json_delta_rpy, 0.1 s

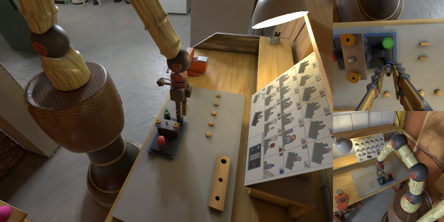R 441 -268 892, -1 0 -100, 64 77 0, 20. Base. Camera 244 -775 1522, 17 65 -74, 94 -34 -8

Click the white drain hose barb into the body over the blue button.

{"arm": {"position": {"x": -0.1, "y": 0.2, "z": -1.7}, "grip": 0.09}}
